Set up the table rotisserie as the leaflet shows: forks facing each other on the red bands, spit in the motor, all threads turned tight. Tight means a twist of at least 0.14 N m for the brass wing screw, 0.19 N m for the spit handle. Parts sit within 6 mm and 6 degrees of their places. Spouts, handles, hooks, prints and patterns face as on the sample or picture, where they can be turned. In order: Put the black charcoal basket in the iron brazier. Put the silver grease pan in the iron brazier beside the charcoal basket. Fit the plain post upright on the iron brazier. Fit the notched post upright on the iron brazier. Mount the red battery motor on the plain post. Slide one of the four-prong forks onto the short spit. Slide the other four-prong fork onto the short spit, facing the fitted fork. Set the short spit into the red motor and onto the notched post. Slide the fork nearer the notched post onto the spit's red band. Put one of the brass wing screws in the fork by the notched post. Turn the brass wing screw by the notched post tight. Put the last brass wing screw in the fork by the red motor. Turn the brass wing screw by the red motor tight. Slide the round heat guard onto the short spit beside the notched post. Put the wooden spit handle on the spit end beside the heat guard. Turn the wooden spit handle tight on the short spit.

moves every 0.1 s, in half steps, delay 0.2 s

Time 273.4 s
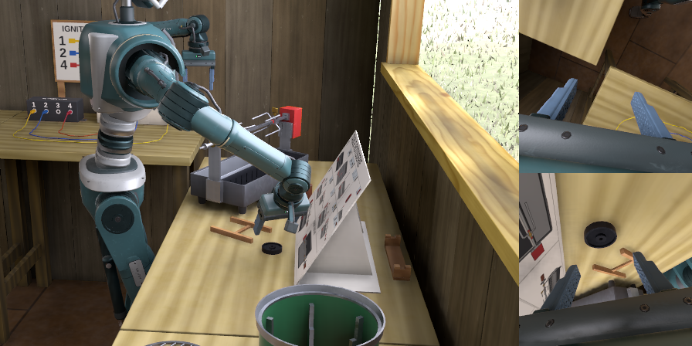C518 R512659638479581555407501464074e462574592 L451610825502600500401502487076e380570848

R502512500
R502528500
R500540502
R500544500
R500542500
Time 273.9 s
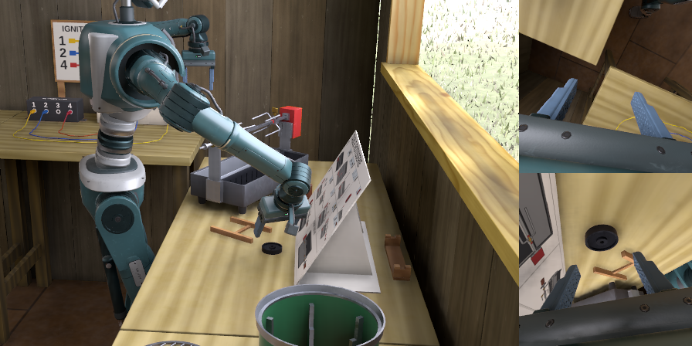C518 R512662638479581555407501464074e463575593 L451610825502600500401502487076e380570848

R498538500
R500522500
R500508500
hold
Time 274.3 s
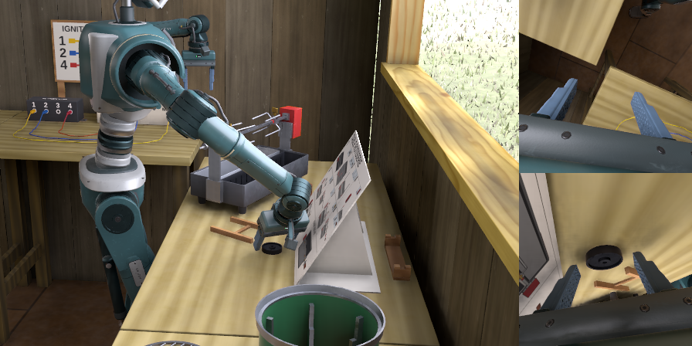C518 R512671638479581555407501464074e466579594 L451610825502600500401502487076e380570848

hold
R500500500500500500460
R500500500500500500460
R500500500500500500460
R500500500500500500460
